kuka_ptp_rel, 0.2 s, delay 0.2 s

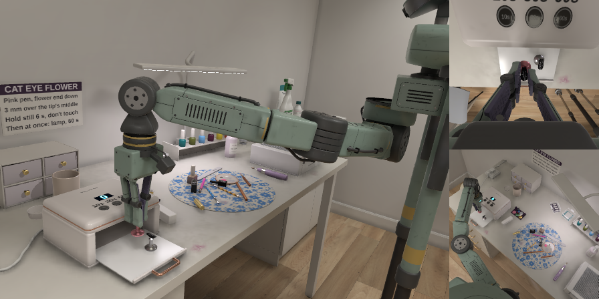R joints -76 98 85 50 -93 -99 34, 654 520 109, 0 0 -100, -16 -99 0, 11. Torso joints 578. Base. Camera 233 1060 458, 39 -88 -28, -90 -43 9

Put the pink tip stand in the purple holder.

PTP_REL {A1 1.03, A2 1.99, A3 -0.82, A4 3.65, A5 -2.08, A6 -1.20, A7 -0.43}
GRIP(9.5)
